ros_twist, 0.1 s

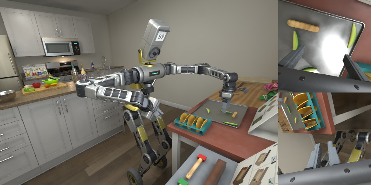R 334 -207 118, 2 74 -67, -2 -67 -74, 17. L 541 222 76, 0 -1 -100, 9 -100 1, 97. Base. Camera 785 -723 468, -74 61 -29, 65 76 -6

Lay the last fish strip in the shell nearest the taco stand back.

right_twist: {linear: {x: 0.000, y: 0.000, z: 0.000}, angular: {x: 0.00, y: 0.00, z: 0.00}}
right_gripper: {position: 0.017}
left_twist: {linear: {x: 0.099, y: 0.206, z: -0.042}, angular: {x: 0.00, y: 0.00, z: 0.00}}
left_gripper: {position: 0.097}
cmd_vel: {linear: {x: 0.000, y: 0.000}, angular: {z: 0.00}}
